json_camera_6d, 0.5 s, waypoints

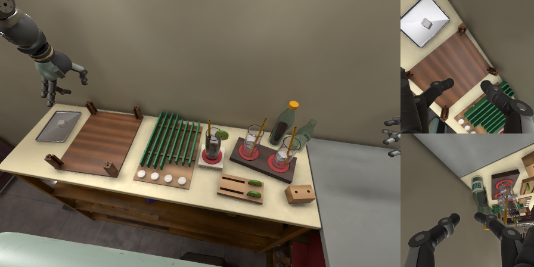R 606 -20 614, -55 9 83, -62 63 -48, 23, tips 0 -21 145, 23 102 129, 0 20 147, -23 101 130. L -443 -167 682, -2 37 93, 78 -58 25, 43, tips 0 31 145, 23 -99 132, 0 -29 146, -23 -98 133. Base. Head 8 52. Camera 715, 0 -61 -79
{"right": {"position": [0.606, -0.020, 0.614], "rotation": [0.567, 0.773, 0.284, -0.616, 0.627, -0.476], "gripper": 0.023, "thumb": [0.000, -0.021, 0.145], "index": [0.023, 0.102, 0.129], "middle": [0.000, 0.020, 0.147], "ring": [-0.023, 0.101, 0.130]}, "left": {"position": [-0.443, -0.167, 0.682], "rotation": [-0.629, -0.728, 0.273, 0.777, -0.579, 0.246], "gripper": 0.043, "thumb": [0.000, 0.031, 0.145], "index": [0.023, -0.099, 0.132], "middle": [0.000, -0.029, 0.146], "ring": [-0.023, -0.098, 0.133]}, "base": [0.000, 0.000, 0.000], "head": [0.140, 0.908]}

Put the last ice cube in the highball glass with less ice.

{"right": {"position": [0.606, -0.020, 0.614], "rotation": [0.566, 0.774, 0.284, -0.616, 0.626, -0.477], "gripper": 0.024, "thumb": [0.000, -0.022, 0.145], "index": [0.023, 0.102, 0.129], "middle": [0.000, 0.021, 0.147], "ring": [-0.023, 0.103, 0.129]}, "left": {"position": [-0.613, -0.162, 0.752], "rotation": [-0.336, -0.919, 0.206, 0.936, -0.302, 0.179], "gripper": 0.043, "thumb": [0.000, 0.031, 0.145], "index": [0.023, -0.103, 0.129], "middle": [0.000, -0.029, 0.146], "ring": [-0.023, -0.103, 0.128]}, "base": [0.000, 0.000, 0.000], "head": [0.143, 0.907]}
